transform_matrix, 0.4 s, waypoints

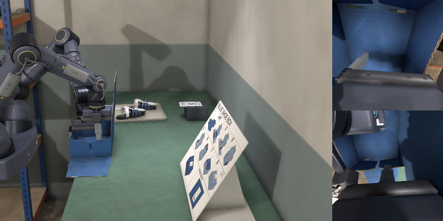R 472 -114 893, 1 0 -100, 100 1 1, 0. L 405 -1 815, 0 0 -100, -100 0 0, 109. Base. Camera 641 -1709 1517, 6 95 -31, 100 -6 0
right matrix: -0.010 1.000 0.012 0.472 1.000 0.010 -0.002 -0.114 -0.002 0.012 -1.000 0.893; gripper: 0.000
left matrix: -0.004 -1.000 0.003 0.405 -1.000 0.004 -0.002 -0.001 0.002 -0.003 -1.000 0.815; gripper: 0.109
base: 0.000 0.000 0.000

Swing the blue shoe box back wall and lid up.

right matrix: 0.019 1.000 -0.002 0.448 1.000 -0.019 -0.003 -0.115 -0.003 -0.002 -1.000 0.891; gripper: 0.060
left matrix: -0.007 -0.999 -0.033 0.405 -1.000 0.007 -0.001 0.000 0.001 0.033 -0.999 0.807; gripper: 0.110
